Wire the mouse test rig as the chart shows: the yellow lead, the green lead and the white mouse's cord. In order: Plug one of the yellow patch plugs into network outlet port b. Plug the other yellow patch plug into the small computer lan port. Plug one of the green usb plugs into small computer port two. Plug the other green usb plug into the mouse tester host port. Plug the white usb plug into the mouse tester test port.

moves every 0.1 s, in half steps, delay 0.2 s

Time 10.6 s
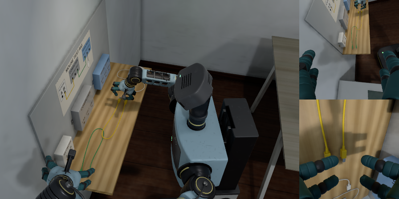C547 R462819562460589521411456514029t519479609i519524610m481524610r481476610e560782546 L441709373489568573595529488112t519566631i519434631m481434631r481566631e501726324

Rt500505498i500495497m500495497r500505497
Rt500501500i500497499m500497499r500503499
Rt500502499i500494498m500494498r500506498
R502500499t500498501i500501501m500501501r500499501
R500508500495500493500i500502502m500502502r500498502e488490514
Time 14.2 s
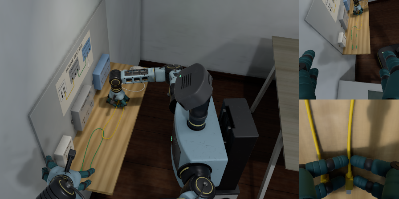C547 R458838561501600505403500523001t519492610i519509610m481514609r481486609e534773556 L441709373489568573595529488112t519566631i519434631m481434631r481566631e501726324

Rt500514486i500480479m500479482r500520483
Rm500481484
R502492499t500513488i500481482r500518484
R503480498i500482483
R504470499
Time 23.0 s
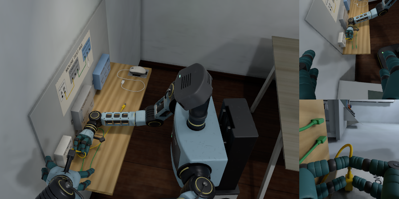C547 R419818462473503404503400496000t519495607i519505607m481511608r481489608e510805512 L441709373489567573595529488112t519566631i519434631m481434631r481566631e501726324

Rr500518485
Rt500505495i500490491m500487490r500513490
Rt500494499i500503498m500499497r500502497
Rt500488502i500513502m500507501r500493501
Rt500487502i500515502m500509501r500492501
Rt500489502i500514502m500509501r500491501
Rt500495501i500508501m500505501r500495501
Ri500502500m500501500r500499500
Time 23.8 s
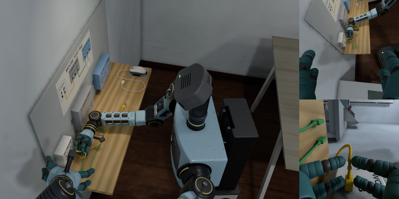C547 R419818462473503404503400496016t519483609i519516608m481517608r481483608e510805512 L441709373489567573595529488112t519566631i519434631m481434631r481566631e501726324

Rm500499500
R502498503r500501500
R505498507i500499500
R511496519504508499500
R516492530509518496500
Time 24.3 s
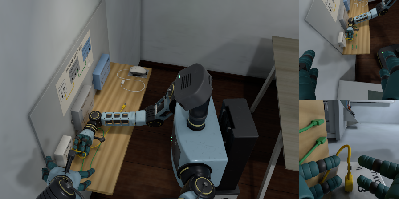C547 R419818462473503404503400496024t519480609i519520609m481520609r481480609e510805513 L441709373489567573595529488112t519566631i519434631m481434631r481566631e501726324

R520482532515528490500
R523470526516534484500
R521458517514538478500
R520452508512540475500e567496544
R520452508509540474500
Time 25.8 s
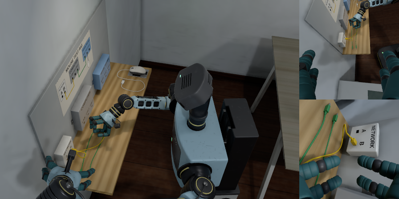C547 R437809490429547448451414489023t519480609i519520609m481519609r481481609e549800532 L441709373489567573595529488112t519566631i519434631m481434631r481566631e501726324

R556516598511542470500
R554516599511542470500
R554518599511542470500
R554518599514540471500
R554518599513540469500
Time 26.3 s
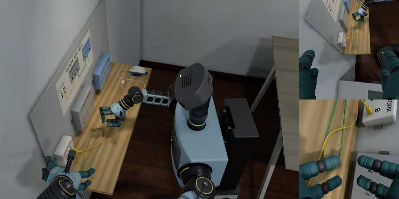C547 R446812507428562470435424497023t519480609i519520609m481519609r481481609e559797531 L441709373489567573595529488112t519566631i519434631m481434631r481566631e501726324

R555518600513542469500
R555518600511542470500
R555518600511542470500
R557518599511542470500
R558518601513542469500
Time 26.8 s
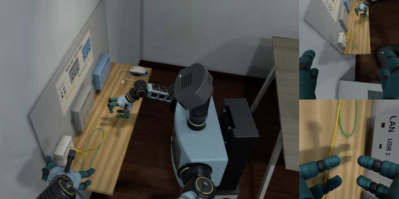C547 R457816529438578497422438513023t519480609i519520609m481519609r481481609e565794531 L441709373489567573595529488112t519566631i519434631m481434631r481566631e501726324

R557518599513540469500
R550518589511536473500
R541514574508530477500
R529510548
R517506525503512491500
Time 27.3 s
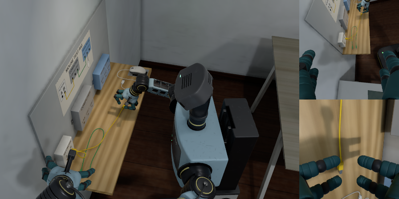C547 R467819548454587517418451529023t519480609i519520609m481519609r481481609e566792533 L441709373489567573595529488112t519566631i519434631m481434631r481566631e501726324

hold
hold
hold
hold
R498508501497500492500
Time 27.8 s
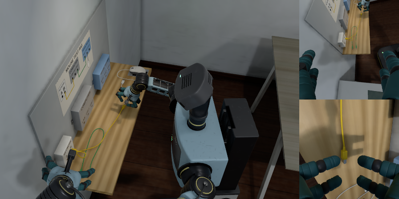C547 R469820551459589520418454533023t519480609i519520609m481519609r481481609e566792533 L441709373489567573595529488112t519566631i519434631m481434631r481566631e501726324

R493518500494500485500
R488528496489502474500
R483536497486502466500
R482540495484504460500
R482540495486504459500
R482538495486504459500
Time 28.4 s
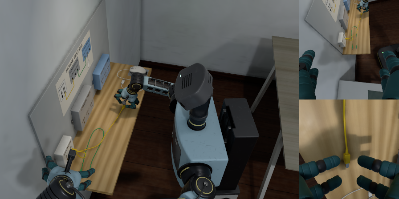C547 R467825550472595515412468536023t519480609i519520609m481519609r481481609e555792540 L441709373489568573595529488112t519566631i519434631m481434631r481566631e501726324

R485536496485504461500
R489536498488502469500
R493536500492502479500
R497534499
R500528500498500494500
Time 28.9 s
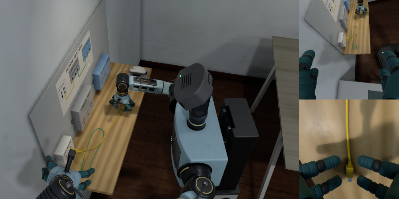C547 R465832549497600507408494540023t519480609i519520609m481519609r481481609e542790545 L441709373489568573595529488112t519566631i519434631m481434631r481566631e501726324

R501520502
R501510502
hold
R502500499
hold
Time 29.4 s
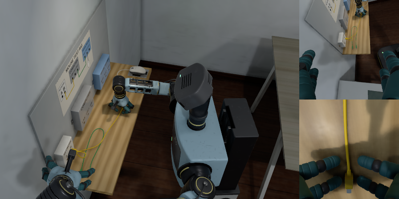C547 R464838550503600505408500540023t519480609i519520609m481519609r481481609e539790545 L441709373489568573595529488112t519566631i519434631m481434631r481566631e501726324

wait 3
R502500499
Rt500501500
hold
hold
R502500499t500505500i500495500m500495500r500505500
hold
Rt500505500
Rt500505500i500495500m500495500r500505500
Rt500505500i500495500m500495500r500505500
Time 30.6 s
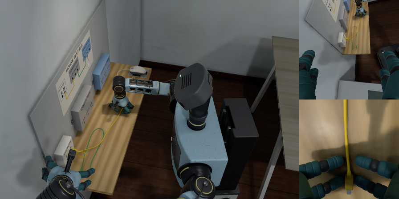C547 R464838549502600505408500540015t519485609i519516609m481516609r481484609e539790545 L441709373489567573595529488112t519566631i519434631m481434631r481566631e501726324

Rt500505500m500495500r500505500
Rt500505500i500495500m500501500r500499500
Rt500505500i500495500
Rt500505500i500495500
Rt500505500i500495500
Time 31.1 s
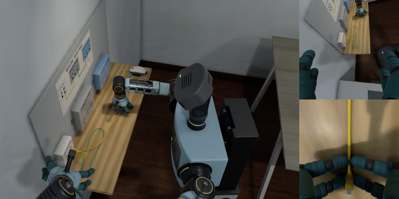C547 R464838549502600505408500540000t519493609i519509609m481514609r481486609e539790545 L441709373489567573595529488112t519566631i519434631m481434631r481566631e501726324

Rt500502500i500497500
Rt500505496i500492494m500491495r500509495
Rt500510490i500485486m500484488r500516488
Rt500513487i500480480m500480483r500520483
R502492499
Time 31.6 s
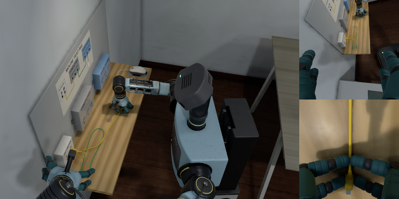C547 R464838549502600505408500540000t519495609i519508609m481512608r481488608e539790545 L441709373489567573595529488112t519566631i519434631m481434631r481566631e501726324

R504480499i500481482
R506468498i500482483
R506462498e500484514
R506468498e501482516
R504478499
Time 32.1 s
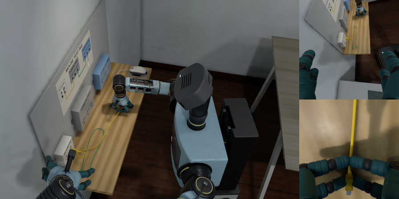C547 R465835549502600505408500540000t519495608i519507608m481511608r481489608e539790545 L441709373489568573595529488112t519566631i519434631m481434631r481566631e501726324

hold
hold
hold
hold
R497496492496494508500
R493492483491488516500
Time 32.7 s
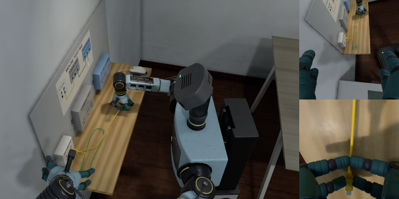C547 R465832549502600505408500540000t519495608i519507608m481511608r481489608e540787547 L441709373489568573595529488112t519566631i519434631m481434631r481566631e501726324

R489490474488480525500
R489486466487474531500
R487486463485470535500
R485486461484468536500
R484486463482468537500
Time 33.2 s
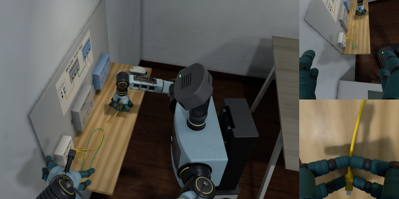C547 R462830544487599497405488528000t519495608i519507608m481511608r481489608e545790545 L441709373489567573595529488112t519566631i519434631m481434631r481566631e501726324

R484486463482468537500
R484486463482468537500
R485486461484468536500
R487486463484468536500
R487486463482468537500
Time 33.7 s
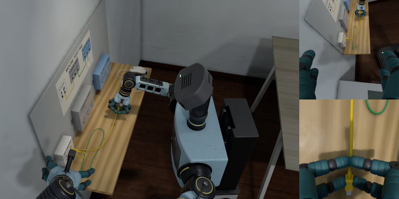C547 R458827536466592480406467509000t519495608i519507608m481511608r481489608e552793540 L441709373489568573595529488112t519566631i519434631m481434631r481566631e501726324

R485488464482468537500
R485488464482468537500
R485488464482468537500
R483488465482468537500
R484490467482468537500
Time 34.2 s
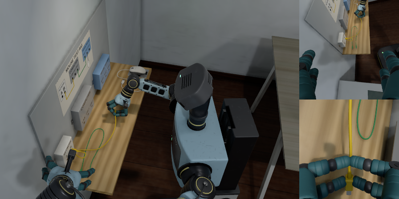C547 R455825528451578460417445495000t519496608i519507608m481511608r481489608e555797534 L441709373489568573595529488112t519566631i519434631m481434631r481566631e501726324

R484490467482468537500
R486490466482468537500
R483490465482468537500
R483490465482468537500
R483490465484468536500
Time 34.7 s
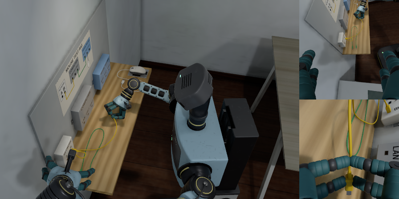C547 R452823522446560442433427487000t519496608i519507608m481511608r481489608e554799531 L441709373489568573595529488112t519566631i519434631m481434631r481566631e501726324

R484492467484468536500
R484492467484468536500
R483492468482468537500
R482492467482468537500
R482492467482468537500
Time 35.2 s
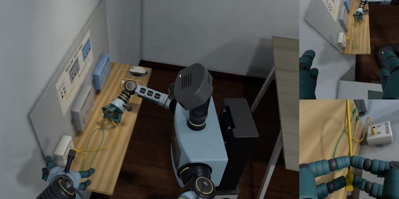C547 R448821515448539424457411484000t519496608i519507608m481511608r481489608e548803528 L441709373489568573595529488112t519566631i519434631m481434631r481566631e501726324

R482492467484470536500
R482492467484470536500
R482492467484468536500
R481494469484470533500
R481494472485472530500
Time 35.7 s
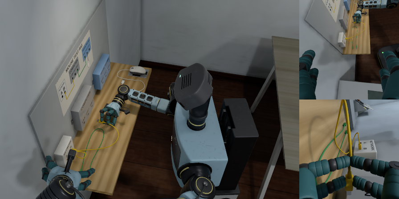C547 R444819508459517410483402489000t519496608i519507608m481511608r481489608e538805525 L441709373489568573595529488112t519566631i519434631m481434631r481566631e501726324

R476496480489480522500
R473496489493486515500
R479496498
R488498501
R496498501501500502500
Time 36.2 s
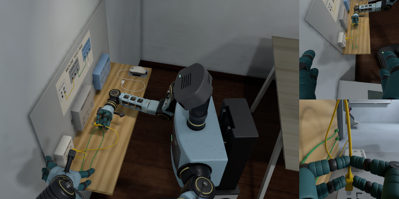C547 R439818503473503404502400497000t519496608i519507608m481511608r481489608e523804524 L441709373489568573595529488112t519566631i519434631m481434631r481566631e501726324

hold
hold
hold
R490500502498500501500
R477500506498498501500
R467500508
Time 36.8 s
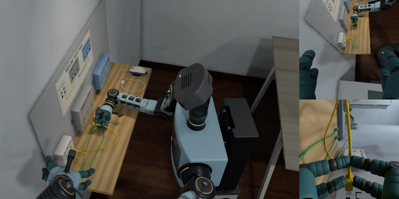C547 R438818503473503404502400496000t519496608i519507608m481511608r481489608e522804524 L441709373489567573595529488112t519566631i519434631m481434631r481566631e501726324

R467500508
R475500505
R483500504500500500500
R488498501
R492498498
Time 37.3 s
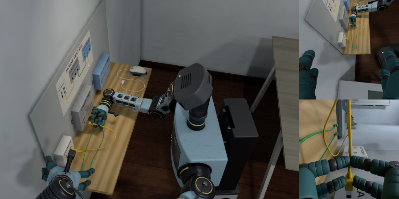C547 R433818504474502403503400497000t519496608i519507608m481511608r481489608e514801525 L441709373489568573595529488112t519566631i519434631m481434631r481566631e501726324

R493498497
R495500496
R495498496
R493498497
R493498500
